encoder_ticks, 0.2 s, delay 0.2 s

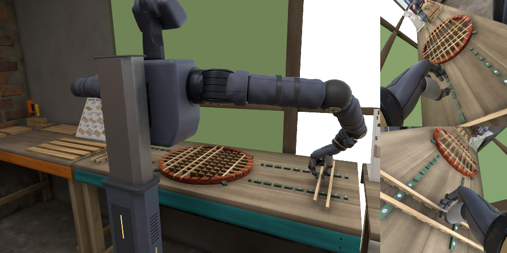R joints 76 73 -109 65 139 -72 -118, 422 -502 806, 0 0 -100, -1 100 0, 4, tips 15 37 124, 24 56 126, 6 56 125, -10 40 63, -21 39 55. L joints 78 77 -90 87 126 -74 -89, 450 400 914, 0 0 -100, 0 100 0, 24, tips 14 -27 124, 24 -66 126, 6 -66 125, -9 -40 66, -22 -39 59. Torso joints 691. Base. Camera -693 -573 1269, 83 50 -23, 50 -86 -4
2914,2881,806,2782,3635,1227,706,4,15,37,124,24,56,126,6,56,125,-10,40,63,-21,39,55,2935,2922,1027,3042,3479,1203,1039,24,14,-27,124,24,-66,126,6,-66,125,-9,-40,66,-22,-39,59,691,0,0,2048

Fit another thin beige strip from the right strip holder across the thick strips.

2932,2896,814,2802,3618,1215,726,0,17,52,118,22,46,122,6,49,121,-10,40,63,-20,38,54,2935,2923,1027,3043,3480,1203,1039,24,15,-27,124,24,-67,126,6,-66,125,-9,-40,66,-21,-39,59,691,0,0,2048
